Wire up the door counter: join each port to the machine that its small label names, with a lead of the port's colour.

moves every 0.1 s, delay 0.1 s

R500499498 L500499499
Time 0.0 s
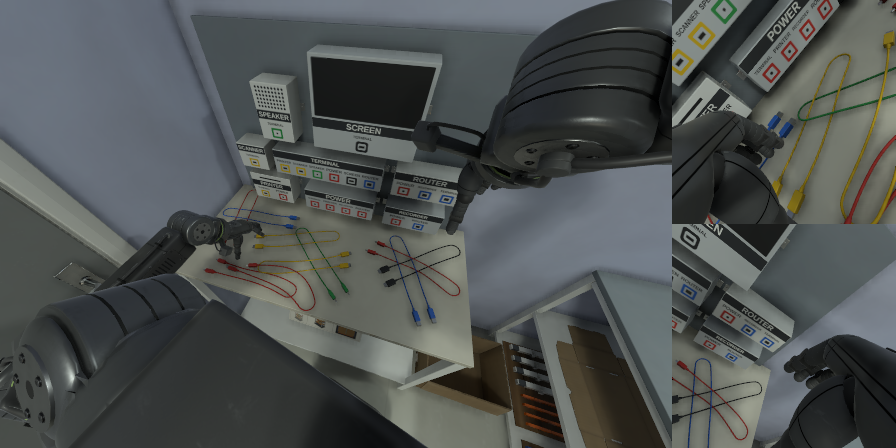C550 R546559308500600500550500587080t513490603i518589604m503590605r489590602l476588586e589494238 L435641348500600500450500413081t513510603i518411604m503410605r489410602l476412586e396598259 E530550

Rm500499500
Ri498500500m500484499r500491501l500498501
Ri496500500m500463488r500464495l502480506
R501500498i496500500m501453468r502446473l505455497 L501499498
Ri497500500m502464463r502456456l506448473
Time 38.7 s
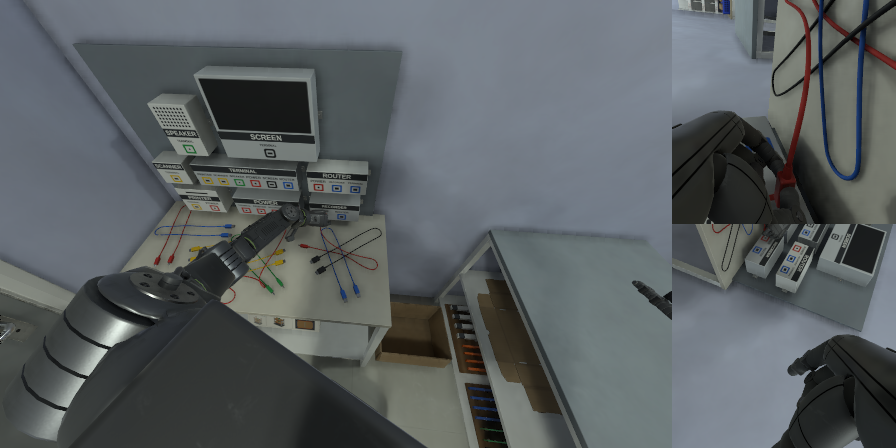C550 R635587283552542574418500557061t513489603i513589604m505537563r491534556l482533550e599607187 L486672398507574567401500511002t514472591i515452593m506462552r492464546l482464542e437608309 E530550

L500499505
L500499504500501500500
L500499504500502501500
Lt502484491i504516489m500500501r500500501
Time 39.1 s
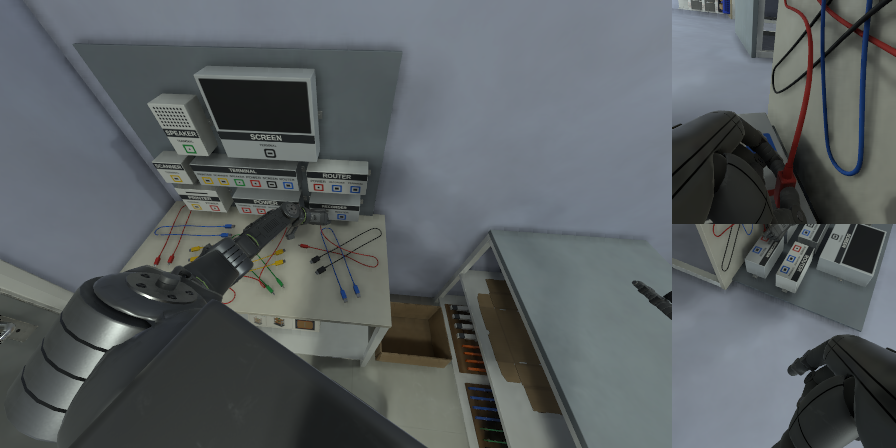C550 R635587283552542574418500557061t513489603i513589604m505537563r491534556l482533550e599607187 L486672400508574566401501511002t515472591i515452593m506462552r492464546l482464542e440608311 E530550

L499499503t502481489i504518487
L499500502500501500500t502479487i505520485
Lt502477484i505522482
Lt502474482i506524480
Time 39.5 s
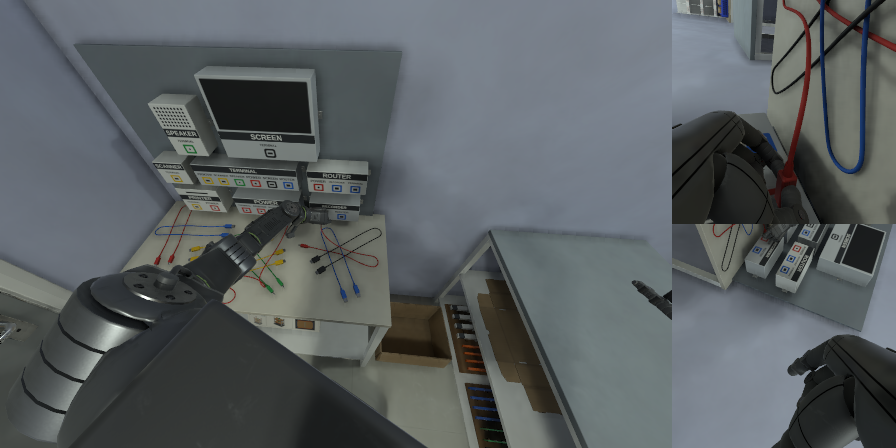C550 R635587283552542574418500557061t513489603i513589604m505537563r491534556l482533550e599607188 L486672401508574566401500513002t516472591i515452592m506462553r492464547l482464543e441607312 E530550

L499499501t502473480i506525478
hold
hold
hold
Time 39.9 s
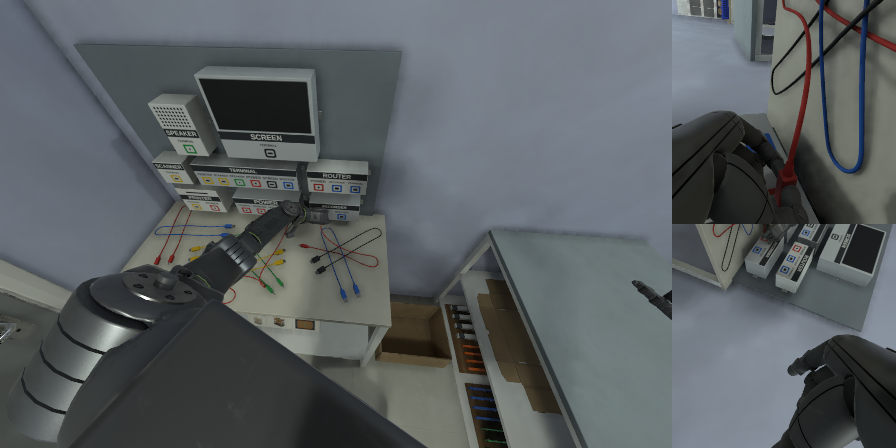C550 R635587283552542574418500557061t513489603i513589604m505537563r491534556l482533550e599607188 L486672401509574566401500513002t516471591i515451593m506462553r492464547l482464543e441607312 E530550

hold
hold
hold
L499499503
L499499504
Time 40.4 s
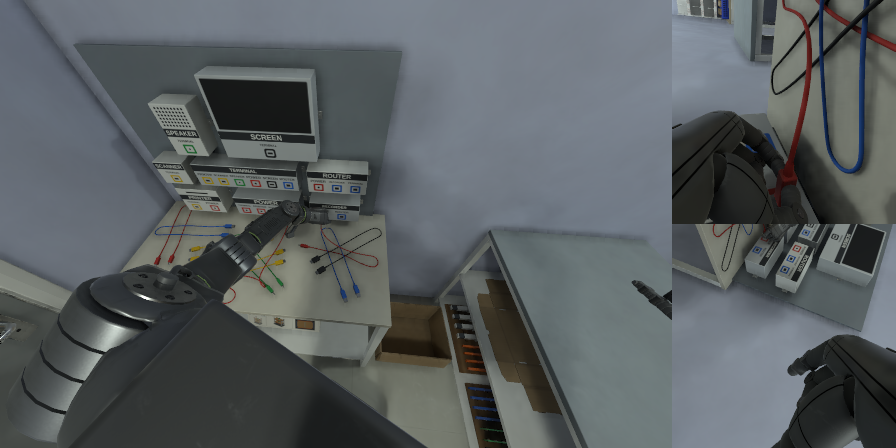C550 R635587283552542574418500557061t513489603i513589604m505537563r491534556l482533550e599607188 L486672401509574566401500513002t516471591i515451593m506462553r492464547l482464543e441607312 E530550

L499499505
L500499506
L500499506
L500499507
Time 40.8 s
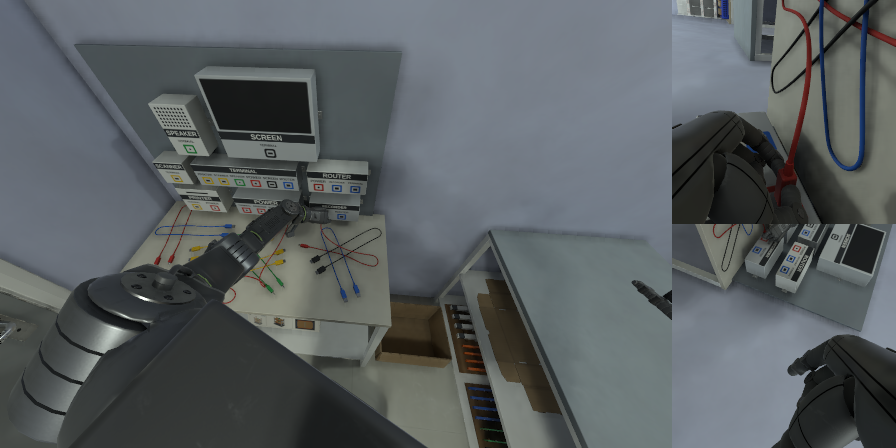C550 R635587283552542575418500557061t513489603i513589604m505537563r491534556l482533550e599607188 L486672402509574566401500513002t516471591i516451593m506462553r492464547l482464543e443607314 E530550

L500499507
L500499507
hold
hold
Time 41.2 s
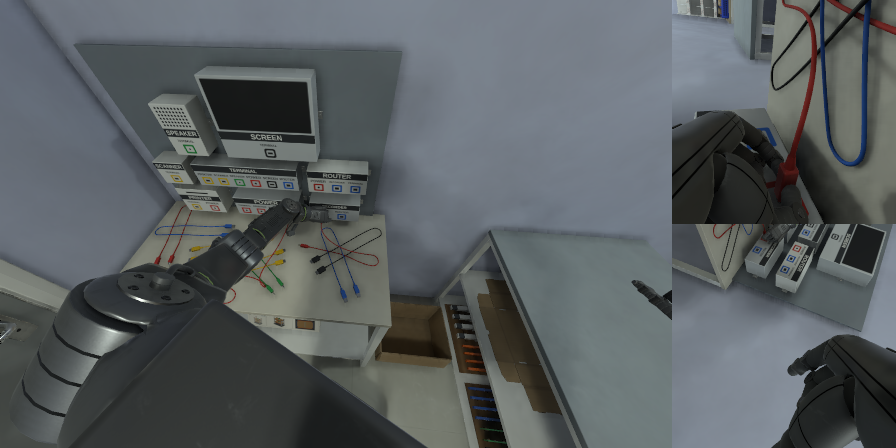C550 R635587283552542574418500557061t513489603i513589604m505537563r491534556l482533550e599607188 L486673403509575566401500513002t516471591i516451593m506462553r492464547l482464543e445606315 E530550

hold
hold
hold
hold
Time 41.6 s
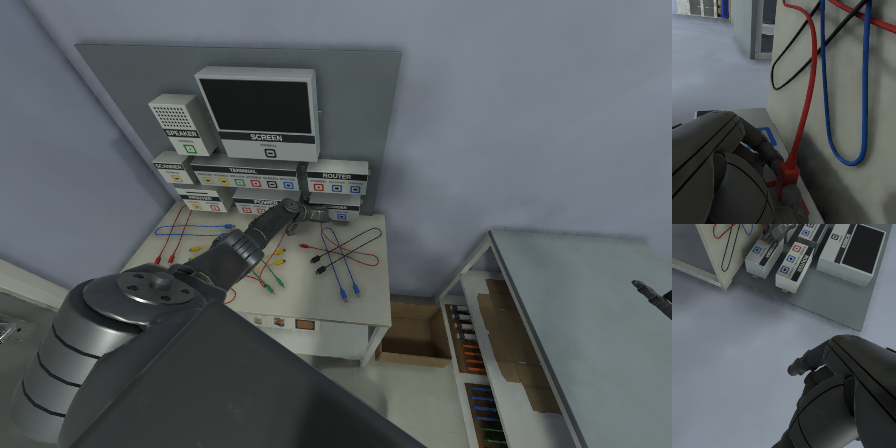C550 R635587283552542575418500557061t513489603i513589604m505537563r491534556l482533550e599607188 L486672403509575566401500513002t516471591i516451593m506462553r492464547l482464543e445606315 E530550

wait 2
Lt502475481i506525478
L499498502t500486492i502514491
L499499501t499500500i500501500
Lt500501500i500499500
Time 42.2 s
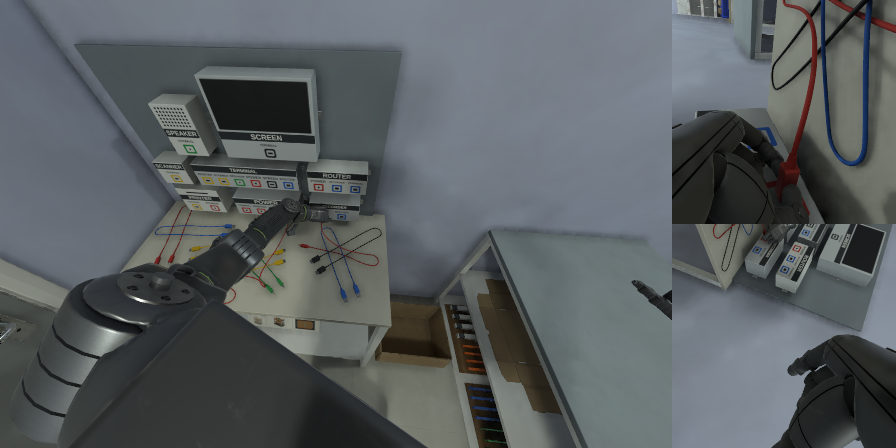C550 R635587283552542575418500557061t513489603i513589604m505537563r491534556l482533550e599607188 L487672403509574566401500513002t517471591i516452593m506462553r492464547l482464543e445606315 E530550

L499499499499499500500t499502500i499498500
L498500494493499501500t500502500i500497500
L497500487487498501500t500503500i500497500
L496501483483497502500t499503499i499496499m500501504r500500501l500501501
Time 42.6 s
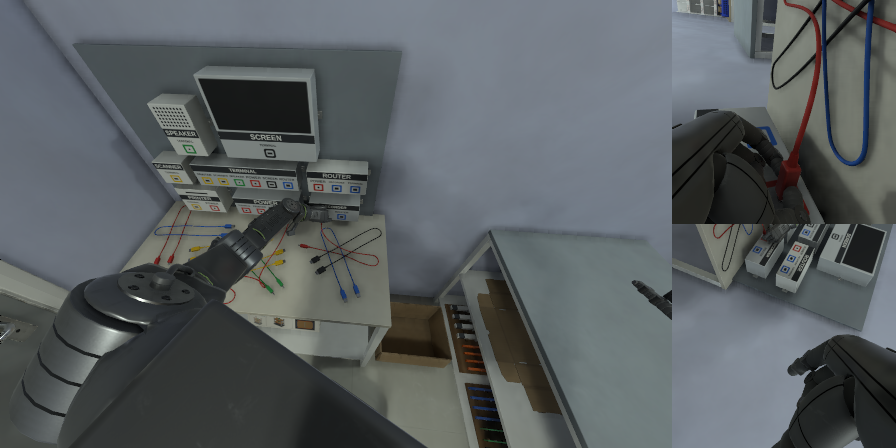C550 R635587283552542574418500557061t513489603i513589604m505537563r491534556l482533550e598607187 L486672402508576565401500512005t516473591i516449593m506462553r492464547l482464543e444606314 E530550

L497501483484497502500m500500505r500502505l501502503
L497500489489498502500t498500499i499499499m500500505r500501504l501502505
L499500494m500500505r500502506l500501503
L499499498498500500500t499499500
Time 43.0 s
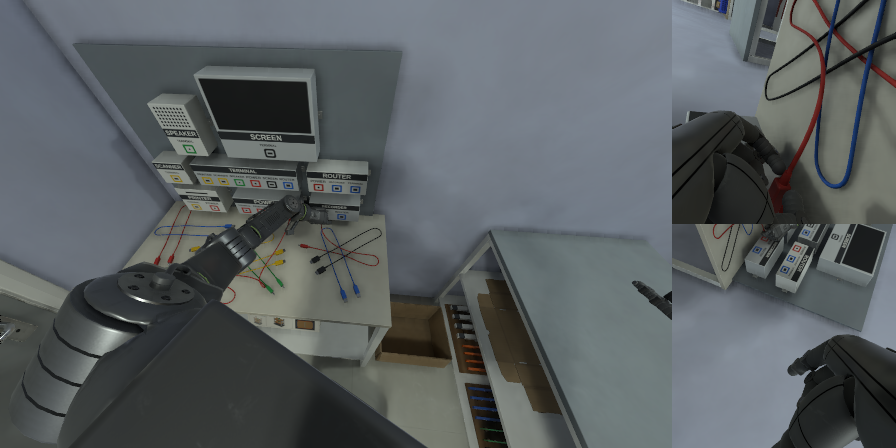C550 R635587283552542574418500557061t513489603i513589604m505537563r491534556l482533550e599607187 L485673397504587550400500509009t515476590i515446592m506462557r492465551l482466545e441604315 E530550

Lm500501504l500500501
Lr500500502
Ll500500501
Ll500500501
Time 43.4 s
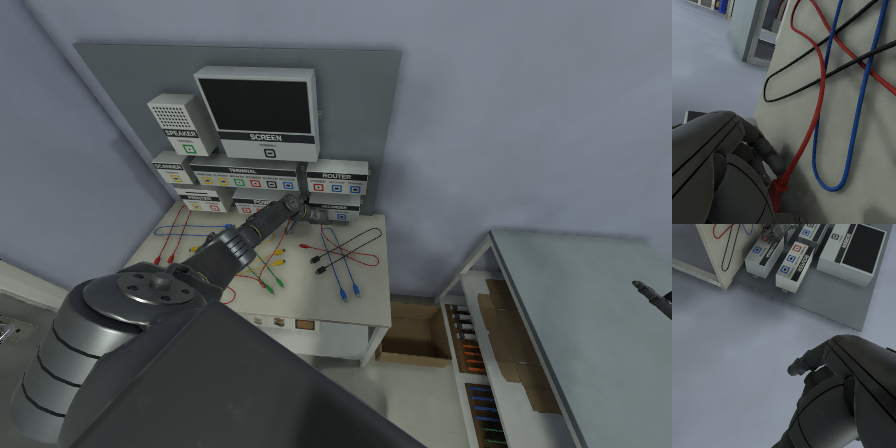C550 R635587283552542574418500557061t513489603i513589604m505537563r491534556l482533550e599607187 L485673396504587548400500509008t514475590i515446592m506464562r492466555l482467548e441604315 E530550

L501500498t500496500i501505500l500501502
L503501497
L503502497i501505500
Lt500498500i500505500
L500500498i500505500
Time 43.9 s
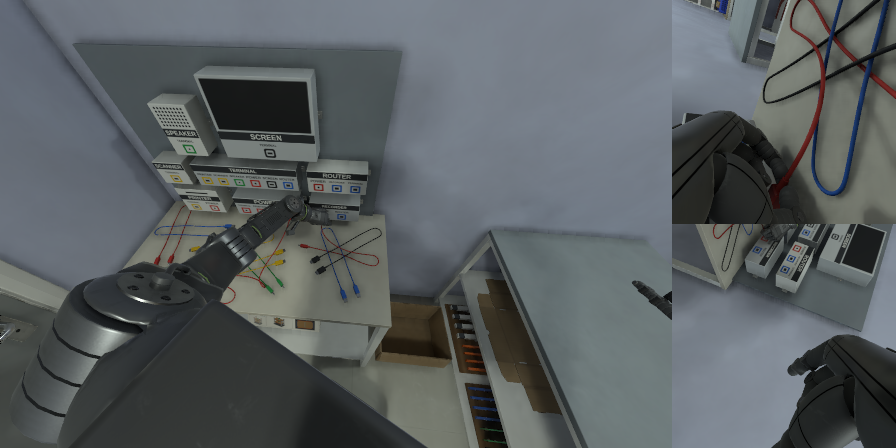C550 R635587283552542574418500557061t513489603i513589604m505537563r491534556l482533550e598607187 L486674396504587548400500509001t515471590i516451592m506464562r492466555l482468550e441604315 E530550

L500499498500500499500t500498500i500505500
Lt500497500i500501500
Lt500499500i500502499
Lt500496498i501505497m500500499r500500499
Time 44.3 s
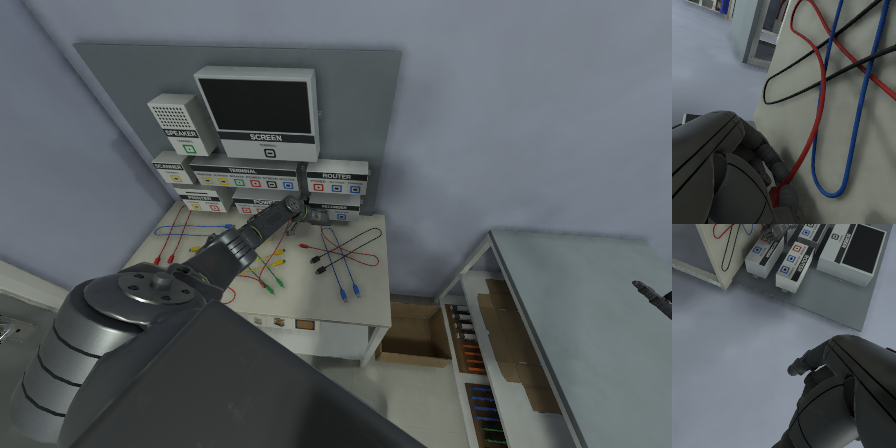C550 R635587283552542574418500557061t513489603i513589604m505537563r491534556l482533550e598607187 L486674396505587548400500509000t514470591i515454593m506464562r492466555l482468550e441604315 E530550

Lt501494497i502508496m500500497r500500497l501500498
Lt501493496i502508495
Lm500500497
L499498499i500507496m500500497r500500498l501500498
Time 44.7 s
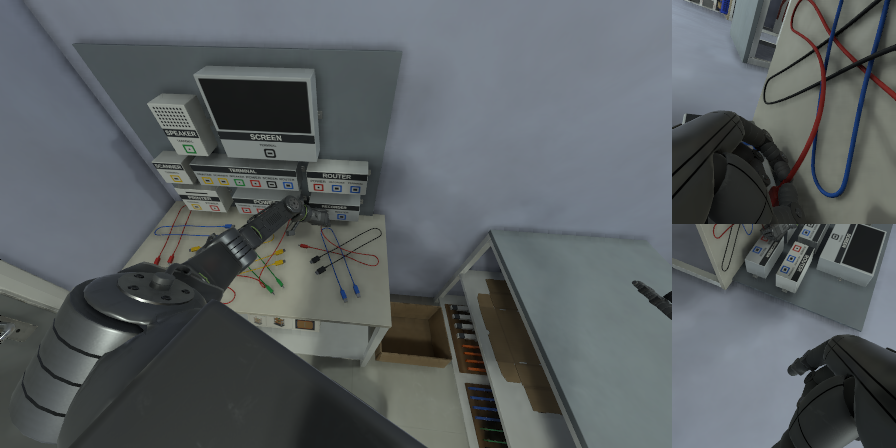C550 R635587283552542574418500557061t513489603i513589604m505537563r491534556l482533550e598607187 L486674396505587548400500509000t515469590i518456592m506463560r492466553l483468548e441604315 E530550

L499495499r500500498
L499494499m500500497r500500498l500500498
L500495501
L500497503m500500497r499500498l500500498
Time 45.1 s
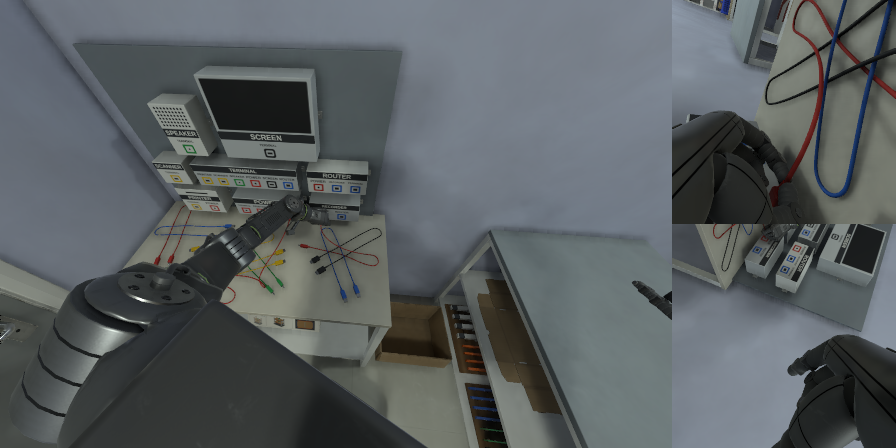C550 R634587283552542574418500557061t513489603i513589604m505537563r491534556l482533550e599607187 L486673396505587548400501509000t515469590i516456592m506463556r492466551l483468546e441604315 E530550

L500499505
L499499506
L499499507m500499498r500499498l500499499
L499500508
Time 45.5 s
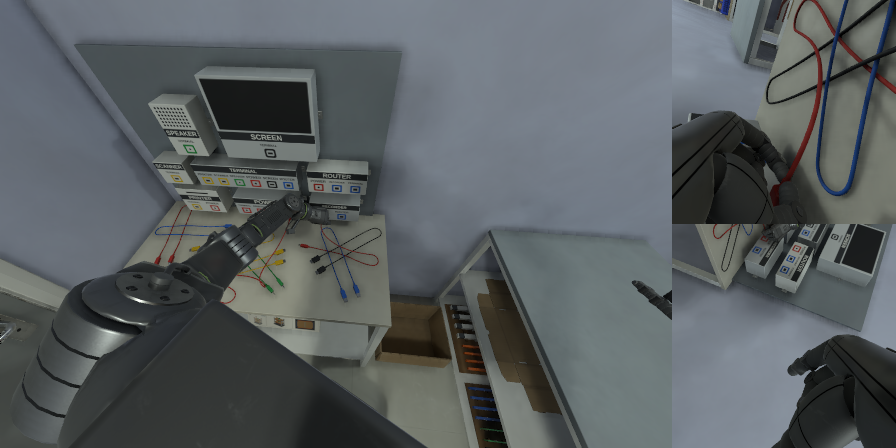C550 R635587283552542575418500557061t513489603i513589604m505537563r491534556l482533550e599607188 L486673397505587548400500509000t516469589i516456591m506463554r492467549l482467544e442604316 E530550

L499500509
hold
hold
hold
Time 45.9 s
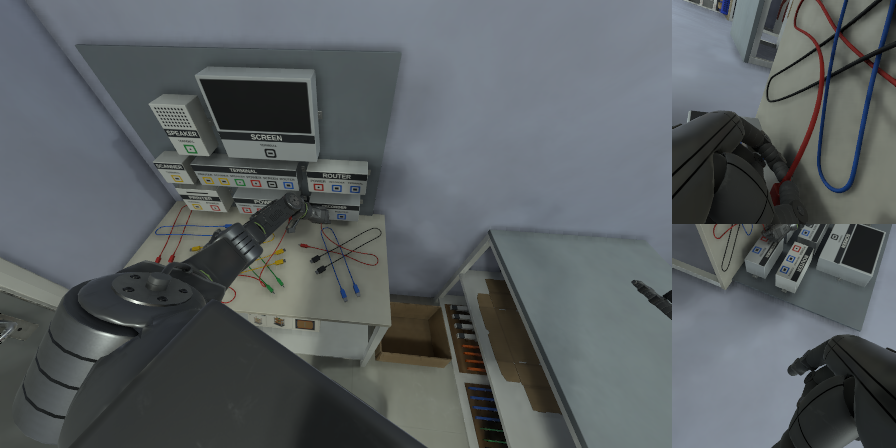C550 R635587283552542575418500557061t513489603i513589604m505537563r491534556l482533550e599607189 L486673399505587549400500510000t517469589i517456591m506462552r492466548l482467544e445603318 E530550

L499500504
hold
hold
hold
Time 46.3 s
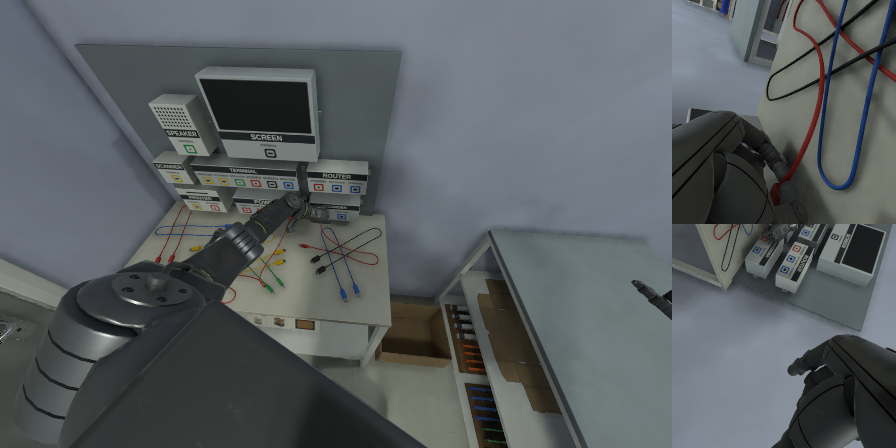C550 R635587283552542575418500557061t513489603i513589604m505537563r491534556l482533550e599607188 L486673399505587548400500510000t517469589i517456591m506462552r492466548l482467544e445603318 E530550

L499499505
L499498506
hold
hold
L499499506
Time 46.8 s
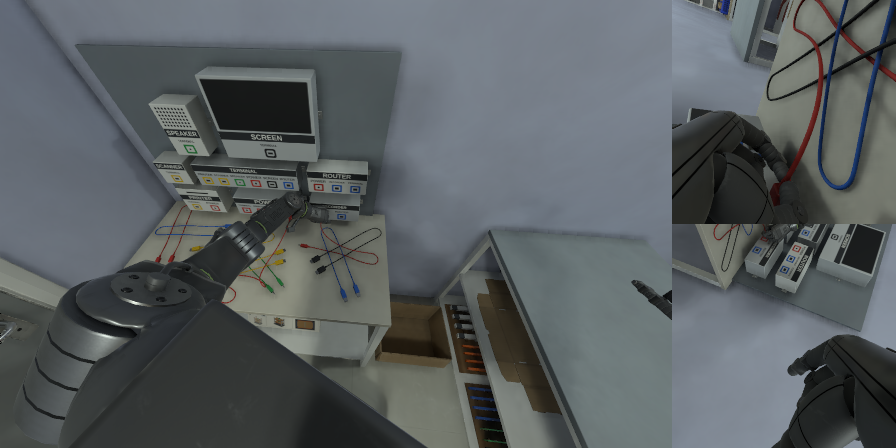C550 R635587283552542575418500557061t513489603i513589604m505537563r491534556l482533550e599607189 L486673399505587548400500510000t517469589i517456591m506462552r492466548l482467544e446602319 E530550

hold
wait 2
L499499503
L500499500
L500499498
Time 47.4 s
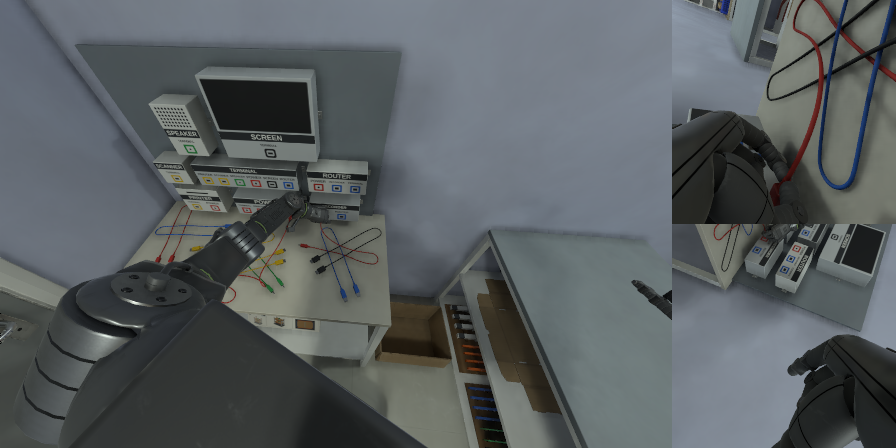C550 R635587283552542575418500557061t513489603i513589604m505537563r491534556l482533550e599607188 L486673399505587548400500510000t516469589i517456591m506462552r492466548l482467544e446602319 E530550

L500499498
hold
hold
L500499499
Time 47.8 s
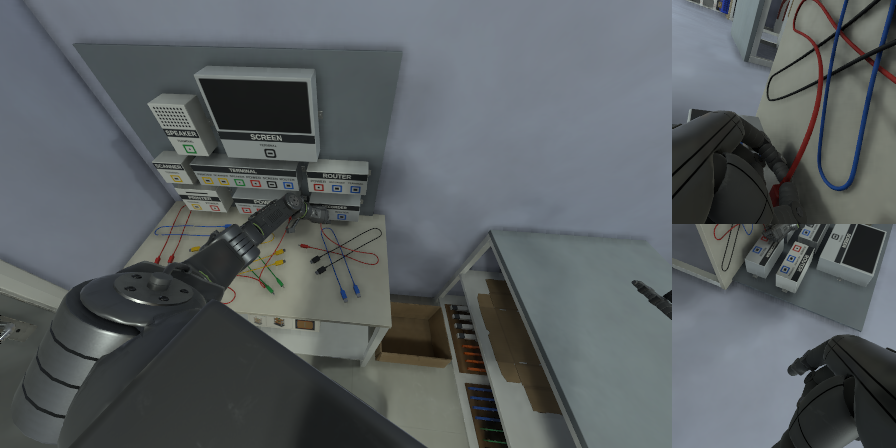C550 R635587283552542574418500557061t513489603i513589604m505537563r491534556l482533550e599607187 L486673398505587548400500509000t516469590i516456592m506462552r492466548l482467544e443603316 E530550

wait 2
Lr500499500l500499500
Lt500497499i500503498m500500502r500500501l500500501
Lt499503500i499495499m500500505r500501503l500501503
Lt499507502i498489500m500501509r500501507l500501505
Lt499507502i498489500l500501503
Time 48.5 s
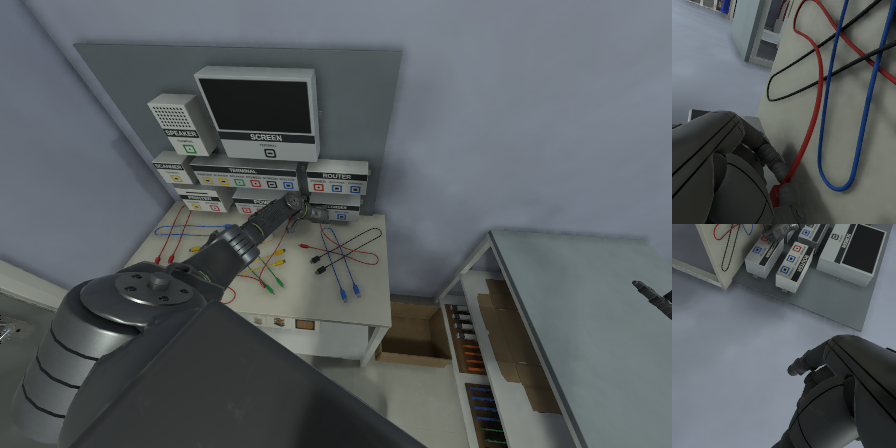C550 R635587283552542574418500557061t513489603i513589604m505537563r491534556l482533550e599607187 L486673398505587548400500509000t515470590i516455591m506463554r492466549l482467545e443603316 E530550

Lt500506501l500500502
Lt500502499m499500502l500500501
Lr500500501
Ll501500501
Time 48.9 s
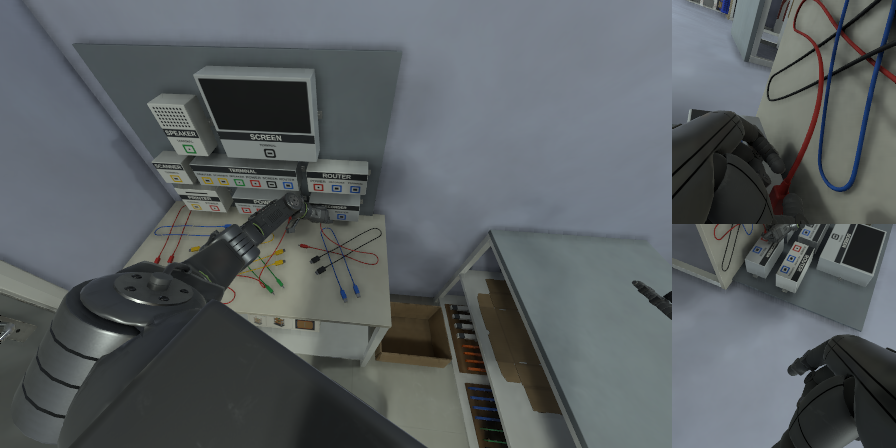C550 R634587283552542574418500557061t513489603i513589604m505537563r491534556l482533550e598607187 L486673398505587548400500509011t515477591i514444591m505464562r492466555l482467548e443603316 E530550

Ll501500501
L499498498
L499491494l500500501
L498482487
L496476474e453497484
